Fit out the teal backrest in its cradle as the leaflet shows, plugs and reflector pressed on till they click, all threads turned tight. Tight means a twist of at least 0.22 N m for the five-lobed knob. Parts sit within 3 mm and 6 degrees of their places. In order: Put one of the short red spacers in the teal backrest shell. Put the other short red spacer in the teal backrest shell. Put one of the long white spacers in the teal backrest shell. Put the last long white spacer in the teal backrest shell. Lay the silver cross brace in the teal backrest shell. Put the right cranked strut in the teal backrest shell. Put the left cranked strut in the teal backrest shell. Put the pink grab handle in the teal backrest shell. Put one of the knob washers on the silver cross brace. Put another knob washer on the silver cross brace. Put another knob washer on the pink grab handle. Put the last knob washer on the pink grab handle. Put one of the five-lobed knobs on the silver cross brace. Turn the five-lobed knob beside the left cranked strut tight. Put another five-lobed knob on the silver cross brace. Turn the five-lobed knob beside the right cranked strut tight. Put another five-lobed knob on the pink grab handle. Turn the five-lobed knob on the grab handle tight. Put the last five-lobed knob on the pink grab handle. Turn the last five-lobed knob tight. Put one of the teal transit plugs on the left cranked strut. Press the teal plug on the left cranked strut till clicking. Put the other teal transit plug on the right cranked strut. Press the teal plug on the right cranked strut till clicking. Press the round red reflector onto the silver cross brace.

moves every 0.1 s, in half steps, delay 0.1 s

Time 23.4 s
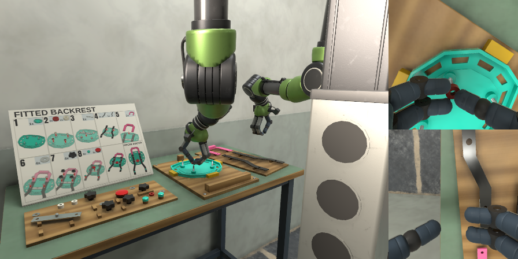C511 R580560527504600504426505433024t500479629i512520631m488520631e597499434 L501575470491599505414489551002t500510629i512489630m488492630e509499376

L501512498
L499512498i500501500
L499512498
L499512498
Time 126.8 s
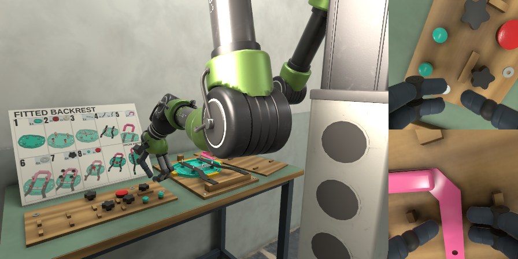C511 R536587536493600495582509556024t500479629i512520630m488520630e583508471 L470574431495600504418494557014t500516630i512485630m488485630e519515339

Rt500505500i500495500m500495500
Rt500505500i500495500m500495500
Rt500505500i500495500m500495500
Rt500499500i500500501m500498500
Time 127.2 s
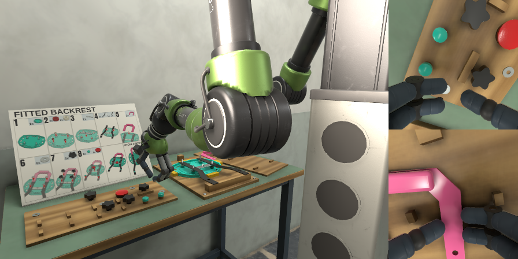C511 R536587536493600495582509556014t500484630i512516631m488515631e583508471 L470574431495600504418494557014t500516630i512485630m488485630e519515339

Rt500503498i500498499m500498499
hold
R499498498t500504499i500497499m500498499
R499494498t500503499
hold
Rt500504498i500497498m500497498
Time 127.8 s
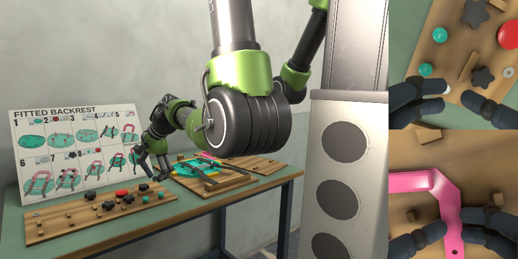C511 R536587536493600495582509556012t500485629i512515631m488515630e583508471 L470574431495600504418494557014t500516630i512485630m488485630e519515339

Ri500496498m500496498
hold
Rt500505497
hold
R501490498t500507497i500495498m500495498
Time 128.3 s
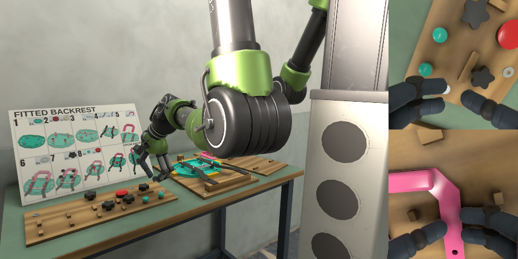C511 R536586536493600495582509556012t500485629i512515631m488515630e583508471 L470574431495600504418494557014t500516630i512485630m488485630e519515339

R501474498
R501460498t500508495i500494497m500494497
R499456498
R501464498t500509494i500493497m500493497
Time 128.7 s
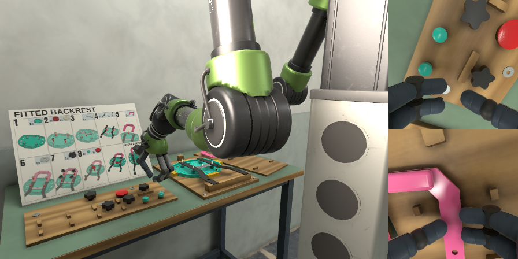C511 R536581536493600495582509556012t500485629i512515631m488515630e584509469 L470574431495600504418494557014t500516630i512485630m488485630e519515339

hold
Rt500510494i500492496m500492497
R500496500
Rt500511493i500491496m500491496
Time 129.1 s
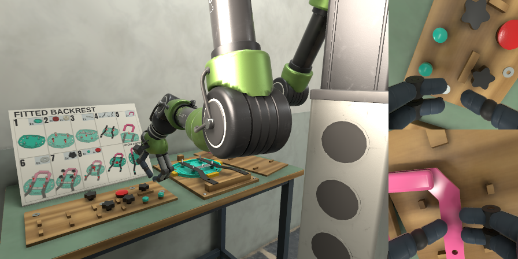C511 R536579536493600495582509556012t500485629i512515631m488515630e584510469 L470574431495600504418494557014t500516630i512485630m488485630e519515339

hold
R499494496t500512492i500491495
R493468490
R479444477t500513491i500490495m500490495
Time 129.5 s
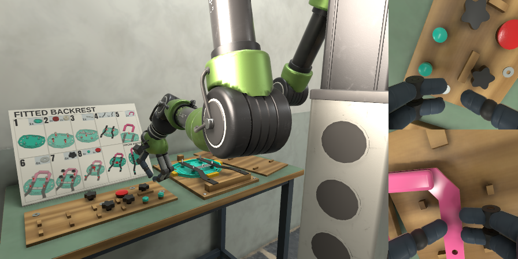C511 R536578536493600495582509556012t500485629i512515631m488515630e584510468 L470574431495600504418494557014t500516630i512485630m488485630e519515339

R446442449502498499500
R414460421t500514490i500489494m500489495
R391482396501496498500
R383492392501496498500
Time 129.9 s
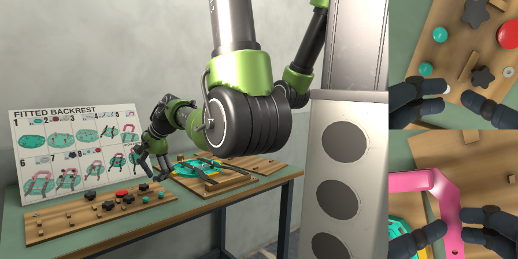C511 R524570525494600496582508557012t500485629i512515631m488515631e582512461 L470574431495600504418494557014t500516630i512485630m488485630e519515339

R388496395501496498500
R402502406501498498500
R427514430
R453526453
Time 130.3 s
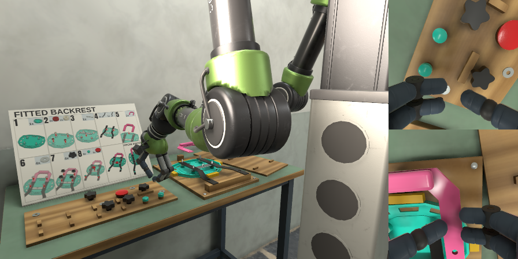C511 R506571509496600497581505559012t500485629i512515631m488515631e578514455 L470574431495600504418494557014t500516630i512485630m488485630e519515339

R479524477501500502500
hold
hold
hold
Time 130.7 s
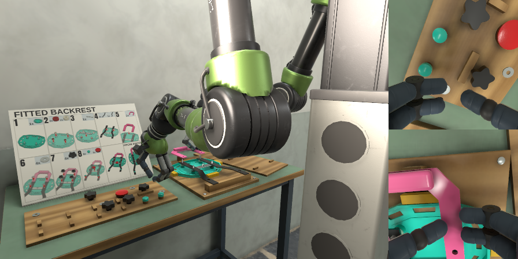C511 R504574506496600497581505559012t500485629i512515631m488515631e577514454 L470574431495600504418494557014t500516630i512485630m488485630e519515339

hold
R498500499
R496502501
R494504502
R496508501
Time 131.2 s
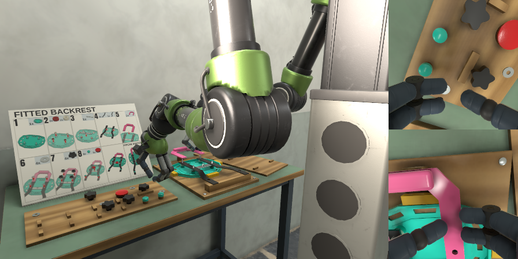C511 R503575507495600497581505559012t500485629i512515631m488515631e577514454 L470574431495600504418494557014t500516630i512485630m488485630e519515339

R498510501
R499512498
R501512498
R501512498
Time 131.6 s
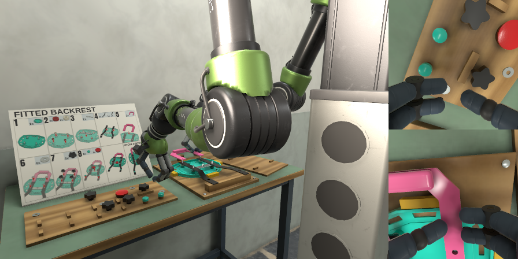C511 R503576507495600497581505559012t500485629i512515631m488515631e576513454 L470574431495600504418494557014t500516630i512485630m488485630e519515339

R502512499
R502512499
R502510499
hold
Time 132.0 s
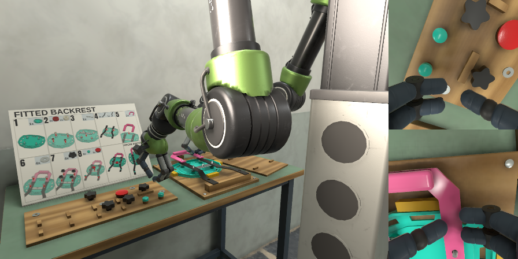C511 R503579507495600497581505559012t500485629i512515631m488515631e576513455 L470574431495600504418494557014t500516630i512485630m488485630e519515339

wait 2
Rt500511493i500492496m500492496
Rt500504498i500497499m500497499
Rt500499500i500501500m500501500
Rt500498500i500502500m500502500
